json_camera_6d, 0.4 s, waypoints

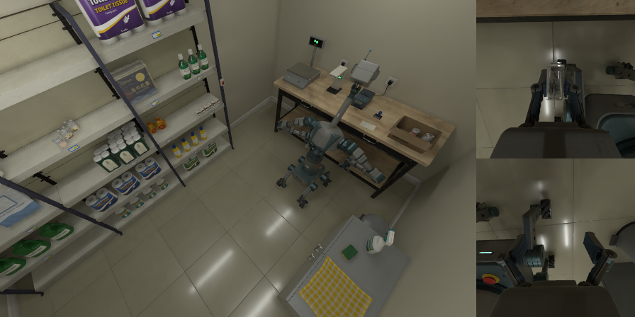R 1167 126 2168, 14 51 85, 62 62 -48, 96. L 866 -181 2405, 34 34 88, 62 61 -48, 24. Base. Camera 2365, -8 -56 -82
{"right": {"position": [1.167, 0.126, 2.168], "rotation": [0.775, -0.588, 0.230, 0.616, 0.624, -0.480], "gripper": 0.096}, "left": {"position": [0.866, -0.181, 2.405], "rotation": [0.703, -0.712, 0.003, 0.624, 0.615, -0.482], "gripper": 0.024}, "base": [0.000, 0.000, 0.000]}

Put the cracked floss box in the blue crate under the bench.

{"right": {"position": [1.166, 0.126, 2.169], "rotation": [0.775, -0.588, 0.232, 0.616, 0.624, -0.480], "gripper": 0.096}, "left": {"position": [0.937, -0.296, 2.453], "rotation": [0.704, -0.710, -0.005, 0.618, 0.616, -0.488], "gripper": 0.020}, "base": [0.000, 0.000, 0.000]}
